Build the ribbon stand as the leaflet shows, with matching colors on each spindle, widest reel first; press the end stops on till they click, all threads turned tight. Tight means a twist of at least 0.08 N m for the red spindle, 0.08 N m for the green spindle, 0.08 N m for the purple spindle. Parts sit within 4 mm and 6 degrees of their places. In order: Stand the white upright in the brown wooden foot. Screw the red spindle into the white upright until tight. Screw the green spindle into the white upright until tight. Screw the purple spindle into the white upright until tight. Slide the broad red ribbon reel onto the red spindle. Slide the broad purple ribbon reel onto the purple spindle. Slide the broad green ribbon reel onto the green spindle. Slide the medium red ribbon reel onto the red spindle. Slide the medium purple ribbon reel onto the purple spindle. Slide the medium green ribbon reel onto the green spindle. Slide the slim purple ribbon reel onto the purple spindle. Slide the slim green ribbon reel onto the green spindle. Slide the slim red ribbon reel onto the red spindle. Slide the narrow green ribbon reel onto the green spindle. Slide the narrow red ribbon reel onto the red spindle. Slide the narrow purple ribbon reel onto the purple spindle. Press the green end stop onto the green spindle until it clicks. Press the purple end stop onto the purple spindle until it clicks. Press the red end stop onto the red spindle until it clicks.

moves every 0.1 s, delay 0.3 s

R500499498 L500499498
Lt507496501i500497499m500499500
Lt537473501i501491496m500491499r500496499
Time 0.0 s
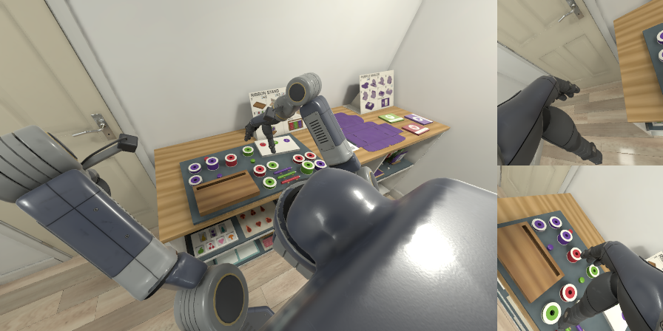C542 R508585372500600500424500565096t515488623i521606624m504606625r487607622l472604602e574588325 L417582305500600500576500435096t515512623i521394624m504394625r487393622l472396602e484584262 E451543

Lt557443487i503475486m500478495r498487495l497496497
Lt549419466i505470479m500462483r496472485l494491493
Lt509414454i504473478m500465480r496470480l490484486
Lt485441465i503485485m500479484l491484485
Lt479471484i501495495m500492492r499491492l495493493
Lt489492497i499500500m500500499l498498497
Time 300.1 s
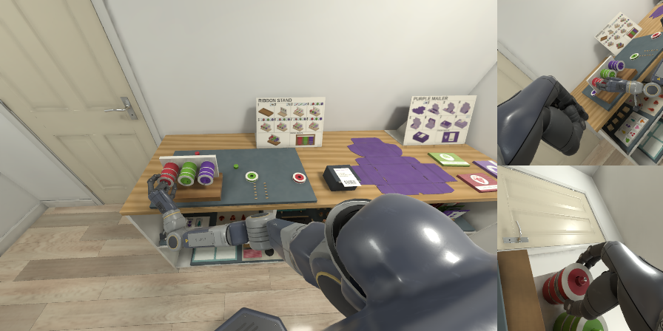C542 R414626364495497600429430494056t516511624i524583625m506582625r490542556l478542551e510617309 L372570267516591539466542416000t521456580i518453624m506456574r490460566l478461560e385595194 E467542

hold
hold
R501500500500500502500t501516499i499492500m500491499r500501500
R501500500500500503500t500505500i500497500m500497500
R502500500t500499500i500501500m500501500r500499500
R502500500t500498500i500502500m500502500r500499500
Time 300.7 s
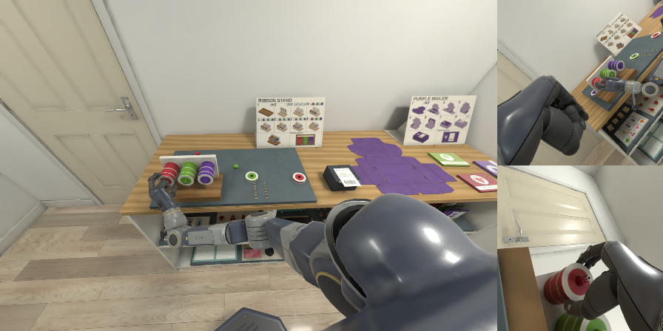C542 R414626365495498600430429494057t515511624i524583625m506582625r490542556l478542551e509617309 L372570267516591539466542416000t521456580i518453624m506456574r490460566l478461560e385595194 E467542

Rt500497500i500503500m500503500
Rt500496500i500504500m500504500
Rt500491500i500509500m500509500r500499502l500498503
R501499498r500499506l500499503
R502499492501500499500l501498506
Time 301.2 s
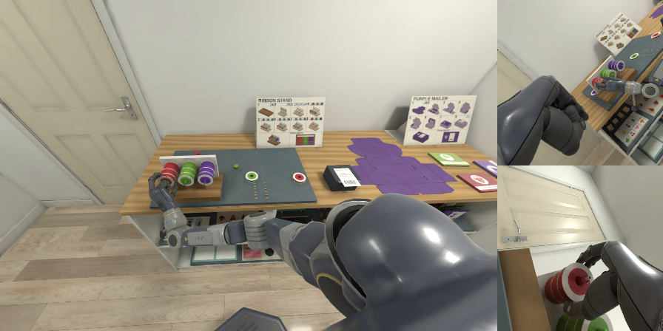C542 R414626365495498600431428495064t515507624i524586625m506586625r490542556l478542551e509617308 L372570267516591539466542416000t521456580i518453624m506456574r490460566l478461560e385595194 E467542

R502499485501500498500l501499503
R503499478500500498500r500500502
R503499473r500500502l500500502
R503500475r500500502
R503499480499500500500t500501500i500499500r500500503l500500503
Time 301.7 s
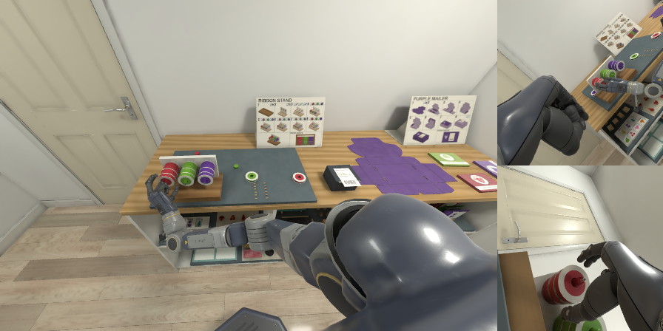C542 R414626361495497600430429494079t515499624i524594625m506593625r490541562l479539556e510618308 L372570266516591539466542416000t521456580i518453624m506456574r490460566l478461560e385595194 E467542

R510495489494499500500t500506501i500497501m500497500
R518491497489497501500t500502500i500498500m500498500
R526487500485496501500t500505500i500497500m500498500
R530484501482496501500t500498500i500501500e541514491
R533484502481496501500t500499500i500501500m500501500e539513485
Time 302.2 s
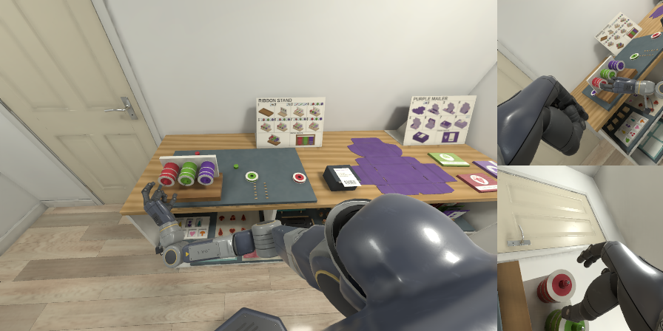C542 R417625351493504600429430498075t515502625i524592626m506592625r490540566l478539559e515622305 L372570267516591539467542416000t521456580i518453624m506456574r490460566l478461560e385595194 E467542

R536484504482497502500m500501500
R540485507482498502500
R543487511482500502500
R547489515482502503500e519507474
R550492519482503504500e516504481
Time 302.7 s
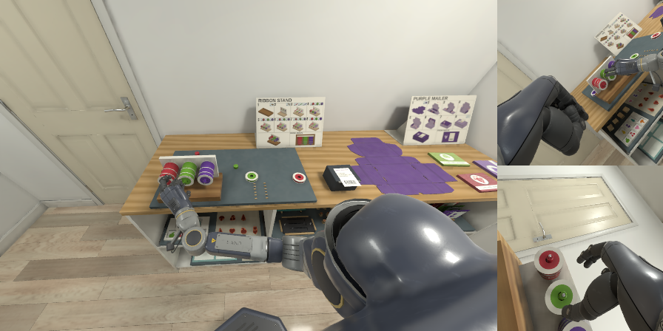C542 R436618353486540590430432520075t515502625i524592625m506592625r490541566l478539559e539631294 L372570267516591539466542416000t521456580i518453624m506456574r490460566l478461560e385595194 E467542

R550496524482504504500
R550500527482505504500
R548504529482506503500
R546507530481506502500e520490522
R542509530481505501500e523486529
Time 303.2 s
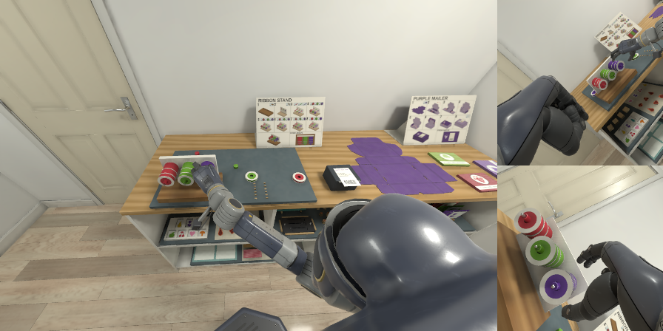C542 R460615362487565574435437544075t515502625i524592625m506592625r490541566l478539559e547633284 L372570267516591539466542416000t521456580i518453624m506456574r490460566l478461560e385595194 E467542

R539511530481504501500e522483531
R535512529481504500500e520481532
R532511528481504499500
R529511526481503498500
R526511524481502498500
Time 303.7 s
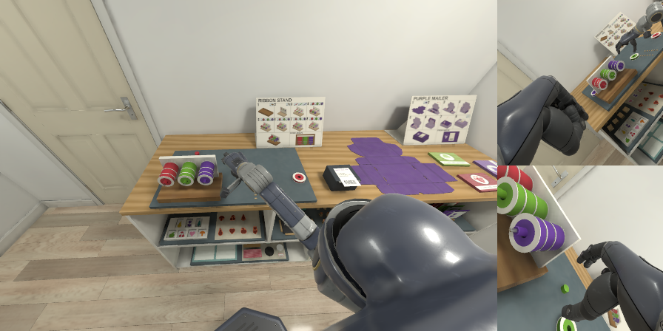C542 R484622380492589545443459571075t515502625i524592625m506592625r490541566l478539559e559625298 L372570267516591539466542416000t521456580i518453624m506456574r490460566l478461560e385595194 E467542

R523511523481502497500
R521510522482502497500
R518508517485501497500
R513506512489501498500
R507503506495500499500
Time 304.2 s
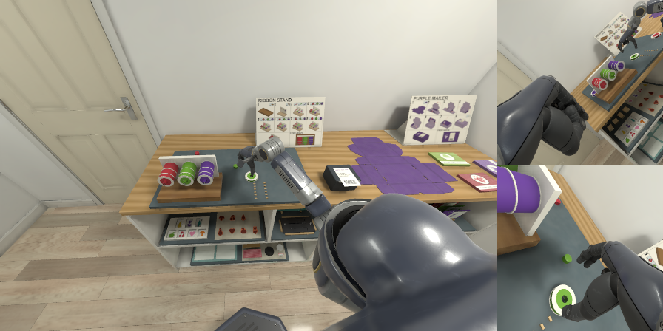C542 R498629392498599511445490583075t515502625i524592625m506592625r490541566l478539559e564613315 L372570266516591539466542416000t521456580i518453624m506456574r490460566l478461560e384595194 E467542

hold
R501499499500500500500
hold
R500502499
R500512499e501503497
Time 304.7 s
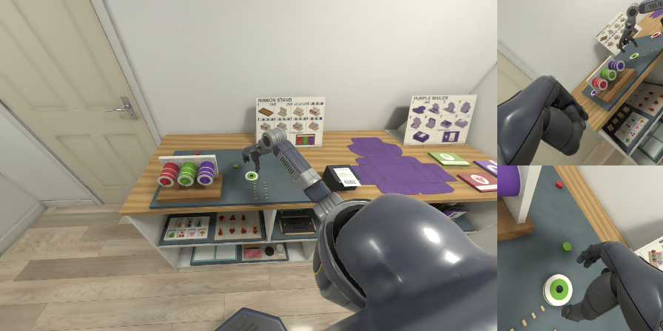C542 R502631395500600500445500583075t515502625i524592625m506592625r490540566l478539559e563609319 L372570266516591539466542416000t521456580i518453624m506456574r490460566l478461560e385595194 E467542

R501524499e500507493
R501530499e498510490
R501531499t500503500i500496500m500496500
R501526499t500504500i500495500m500495500
R501517499i500495500m500495500
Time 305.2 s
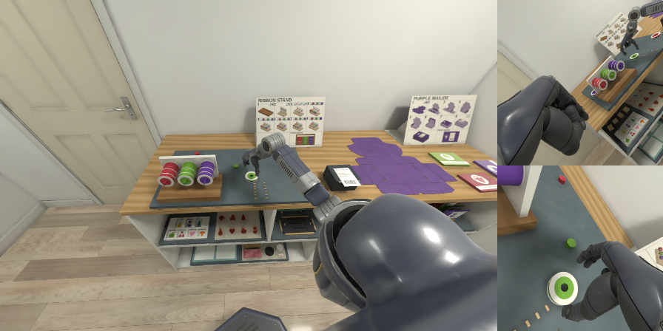C542 R502640395500600500445500583075t515502625i524592625m506592625r490541566l478539559e563612316 L372570266516591539466542416000t521456580i518453624m506456574r490460566l478461560e385595194 E467542

R501508499t500504500i500495500m500495500
R501503500i500495500m500495500
Rt500503500i500495500m500495500
Rt500504500i500495500m500495500
Rt500499500i499500500m500495500
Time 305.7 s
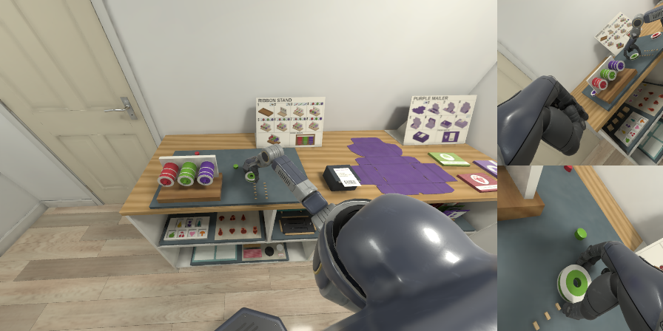C542 R502648395500600500445500583063t515507625i524585625m506585625r490540566l478539559e562615313 L372570266516591539466542416000t521456580i518453624m506456574r490460566l478461560e385595194 E467542

Rt500504500i500499500m500499500
Rt501512500i500495500m500496499r500500498l501500498
Rt501521498i499491499m500493498r500500497
R500499499t501520498i499490499m500491498r500500497l501500497
R500494499t501521498i499488499m500489498r500500497
R500488497r500500497l501500498
R497484488504501499500r500500497l500500498
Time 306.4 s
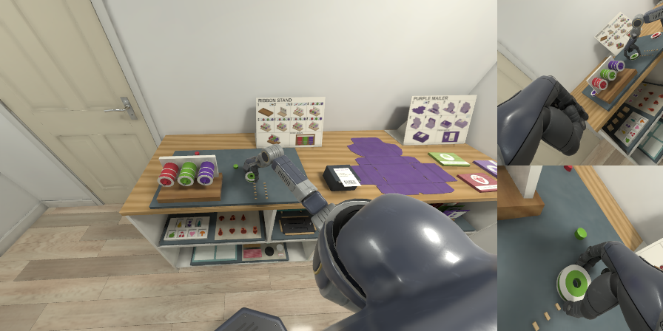C542 R502649395500600500445500583057t515510625i524581626m506581625r490541564l479539558e562615313 L372570266516591539466542416000t521456580i518453624m506456574r490460566l478461560e385595194 E467542

R493482477509501497500t501521497r500500497l500500498
R488479467513500496500
R483475461517499496500r500501497l500501498e499518475
R478475459518499495500e494517476
R475476460518499496500e489516478
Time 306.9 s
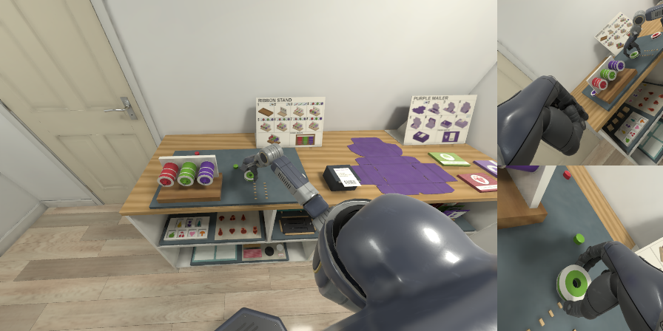C542 R500641389503599510445494584056t515510625i524581626m506580625r490540559l479539554e563619307 L372570266516591539466542416000t521456580i518453624m506456574r490460566l478461560e385595194 E467542

R472478462518498497500r500501499l500501499
R470481465518497497500
R468483468518496497500
R468485472518496498500r499501499l500501499e486508487
R468489475518496499500e488506490
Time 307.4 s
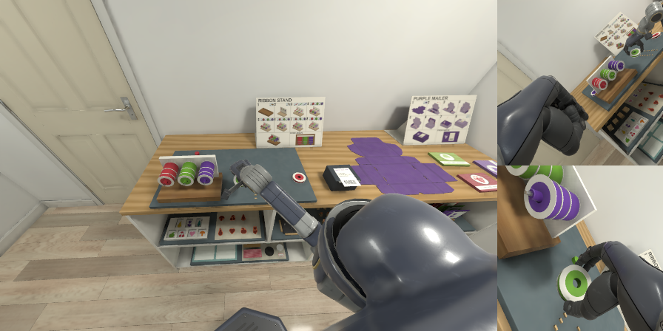C542 R488629371508591540443471577056t515510625i524581626m506580625r490541557l478541552e559627296 L372570267516591539466542416000t521456580i518453624m506456574r490460566l478461560e385595194 E467542

R467492478518496499500e489505492
R467495481518496499500e489503494
R468497483519496499500e490502498
R469499486519496499500e491501503
R470501489518496500500e490499508
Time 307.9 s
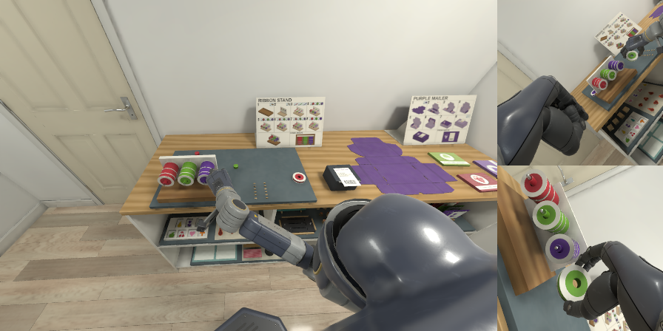C542 R470621357507572569437450559056t515510625i524581626m506580625r490543556l478542551e551631289 L372570267516591539466542416000t521456580i518453624m506456574r490460566l478461560e385595194 E467542

R472503492518496500500e490497513
R473505494519496499500
R474507496519497499500
R475509497518497499500
R477510498518496499500
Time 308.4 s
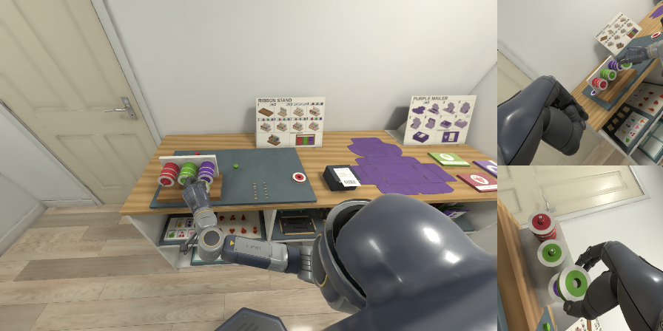C542 R452620350502544590432434533056t515510625i524581626m506580625r490543556l478542551e546631291 L372570267516591539466542416000t521456580i518453624m506456574r490460566l478461560e385595194 E467542

R480511500518496499500
R484509501515497499500
R489507503511498499500
R495504508506499500500
R499501513
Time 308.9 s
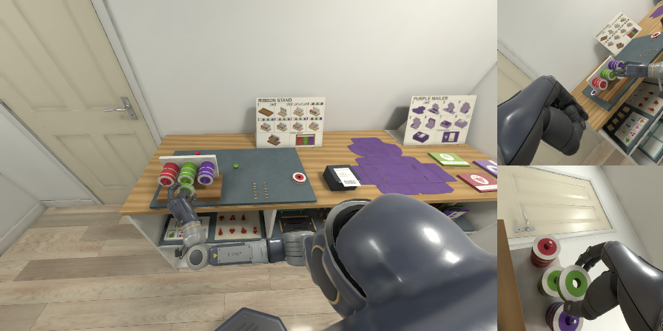C542 R436624349495507600430429501056t515510625i524581626m506580625r490543556l478542551e535627303 L372570267516591539466542416000t521456580i518453624m506456574r490460566l478461560e385595194 E467542

R501499510
hold
hold
hold
hold
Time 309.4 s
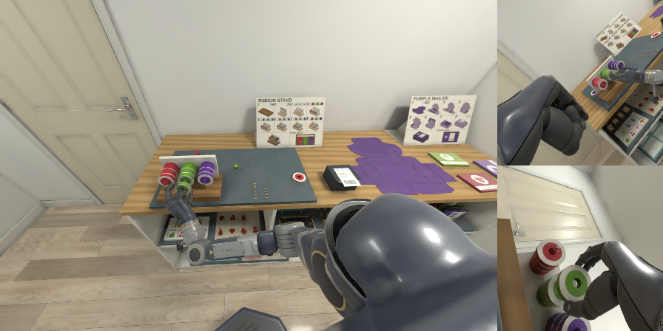C542 R434625353494499600430429495056t515510625i524581626m506580625r490543556l478542551e533625306 L372570267516591539466542416000t521456580i518453624m506456574r490460566l478461560e385595194 E467542

hold
R502500500
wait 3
R502499503
R503499507499499500500
R502499510
R501499510
R501499510
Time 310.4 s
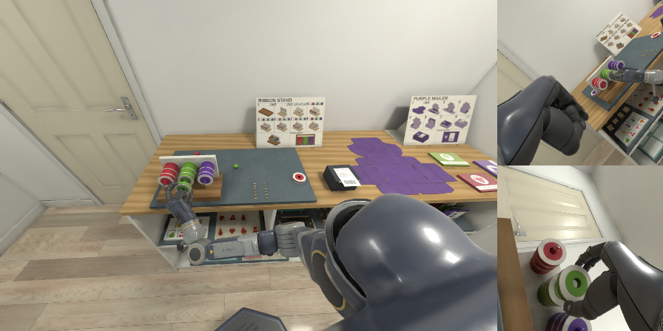C542 R434626354494499600429429495056t515510625i524581626m506580625r490543556l478542551e533625306 L372570267516591539466542416000t521456580i518453624m506456574r490460566l478461560e385595194 E467542

R501499510
R501499510
R501499509
R501499505
hold
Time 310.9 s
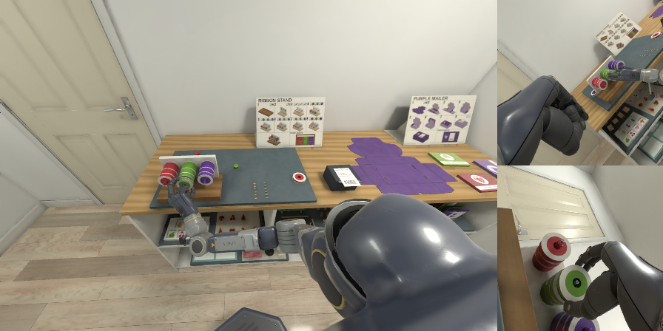C542 R434625360493500600429429495056t515510625i524581626m506580625r490543556l478542551e533623309 L372570267516591539466542416000t521456580i518453624m506456574r490460566l478461560e385595194 E467542

hold
R501500500500500501500t501511499i499494499m500495499
R501500500500500503500t500501500i500499500m500499500
R502500500t500499500i500502500m500502500
R502500500t500498500i500503500m500503500
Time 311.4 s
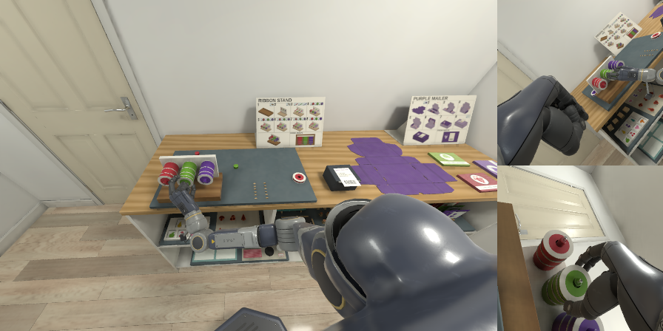C542 R434625362493500600430429495056t515510624i524581626m506580625r490543556l478542551e533623309 L372570267516591539466542416000t521456580i518453624m506456574r490460566l478461560e385595194 E467542

Rt500497500i500504500m500504500
Rt500493500i500508500m500509500r500499502l500499501
Rt500493500i500510500m500510500r501497503l501497503
R501499498r500498506l500499503
R502499490500500499500r500499504l500500504
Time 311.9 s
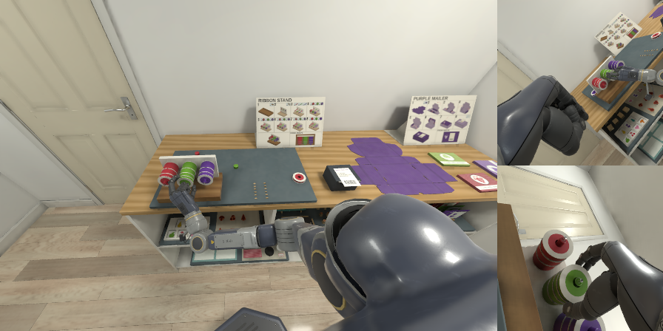C542 R434626362493500600431428495067t515504624i524586626m506586625r490542556l478542551e532623309 L372570267516591539466542416000t521456580i518453624m506456574r490460566l478461560e385595194 E467542

R502499482500500498500r500500503l501499505
R502499478500500498500r500500502l501500503
R504499479r500500504l501499503
R513494488495501498500t500506501i500498500m500497500
R523488497490503497500t500502500m500498500e524507487
